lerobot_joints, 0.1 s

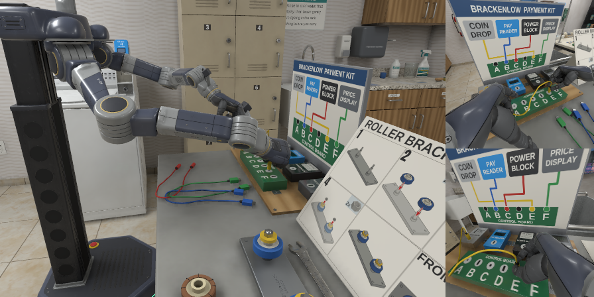R joints 55 68 -76 41 119 -55 -20, 646 -369 83, 8 67 -74, 100 -6 6, 0, tips 15 35 125, 16 57 126, 6 43 74, -10 40 66, -22 39 59. L joints 0 71 -77 71 44 -52 82, 565 -193 139, -5 -57 -82, -100 9 0, 72, tips 15 12 123, 15 -106 124, 6 -44 75, -10 -40 66, -21 -39 60. Torso joints 568. Base. Camera 339 -1152 426, 18 92 -35, 98 -20 0
{"right_j1.pos": 55.5, "right_j2.pos": 68.4, "right_j3.pos": -76.4, "right_j4.pos": 41.2, "right_j5.pos": 119.4, "right_j6.pos": -54.6, "right_j7.pos": -20.2, "right_grip.pos": 0, "right_thumb_x.pos": 15.0, "right_thumb_y.pos": 35.2, "right_thumb_z.pos": 124.7, "right_index_x.pos": 15.8, "right_index_y.pos": 57.0, "right_index_z.pos": 126.2, "right_middle_x.pos": 5.8, "right_middle_y.pos": 43.4, "right_middle_z.pos": 73.8, "right_ring_x.pos": -9.9, "right_ring_y.pos": 40.2, "right_ring_z.pos": 66.2, "right_little_x.pos": -21.8, "right_little_y.pos": 38.6, "right_little_z.pos": 59.3, "left_j1.pos": 0.3, "left_j2.pos": 71.0, "left_j3.pos": -76.9, "left_j4.pos": 70.9, "left_j5.pos": 43.6, "left_j6.pos": -51.7, "left_j7.pos": 81.6, "left_grip.pos": 75, "left_thumb_x.pos": 15.1, "left_thumb_y.pos": 12.3, "left_thumb_z.pos": 123.0, "left_index_x.pos": 15.4, "left_index_y.pos": -105.5, "left_index_z.pos": 123.8, "left_middle_x.pos": 6.0, "left_middle_y.pos": -43.8, "left_middle_z.pos": 74.6, "left_ring_x.pos": -9.8, "left_ring_y.pos": -39.9, "left_ring_z.pos": 66.1, "left_little_x.pos": -21.5, "left_little_y.pos": -39.0, "left_little_z.pos": 59.9, "t1.pos": 567.9, "forward.pos": 0.0, "left.pos": 0.0, "turn_left.pos": 0.0}

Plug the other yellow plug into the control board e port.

{"right_j1.pos": 55.5, "right_j2.pos": 68.2, "right_j3.pos": -76.3, "right_j4.pos": 41.0, "right_j5.pos": 119.4, "right_j6.pos": -54.6, "right_j7.pos": -20.5, "right_grip.pos": 0, "right_thumb_x.pos": 15.4, "right_thumb_y.pos": 44.5, "right_thumb_z.pos": 121.1, "right_index_x.pos": 17.3, "right_index_y.pos": 46.0, "right_index_z.pos": 121.7, "right_middle_x.pos": 5.8, "right_middle_y.pos": 43.4, "right_middle_z.pos": 72.4, "right_ring_x.pos": -9.9, "right_ring_y.pos": 40.2, "right_ring_z.pos": 64.2, "right_little_x.pos": -21.2, "right_little_y.pos": 39.1, "right_little_z.pos": 58.4, "left_j1.pos": 0.2, "left_j2.pos": 71.0, "left_j3.pos": -76.9, "left_j4.pos": 70.8, "left_j5.pos": 43.6, "left_j6.pos": -51.7, "left_j7.pos": 81.5, "left_grip.pos": 75, "left_thumb_x.pos": 15.0, "left_thumb_y.pos": 11.9, "left_thumb_z.pos": 123.1, "left_index_x.pos": 15.6, "left_index_y.pos": -105.6, "left_index_z.pos": 124.2, "left_middle_x.pos": 5.9, "left_middle_y.pos": -43.1, "left_middle_z.pos": 75.4, "left_ring_x.pos": -9.8, "left_ring_y.pos": -39.9, "left_ring_z.pos": 65.9, "left_little_x.pos": -21.3, "left_little_y.pos": -39.0, "left_little_z.pos": 59.9, "t1.pos": 567.8, "forward.pos": 0.0, "left.pos": -0.1, "turn_left.pos": 0.0}
